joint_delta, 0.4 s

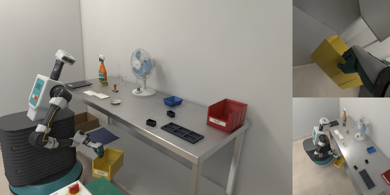R joints -24 14 118 -55 -58 82, 282 -396 419, 6 -40 -92, 68 -66 33, 0, tips 14 41 124, 20 54 125, 3 51 125, -13 49 122, -29 49 109. Torso joints 42. Camera -483 -1653 1414, 66 67 -33, 72 -70 3

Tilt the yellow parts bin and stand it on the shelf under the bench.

R633480392519646380501t498536480i500474486m502487492r501497498l502499500
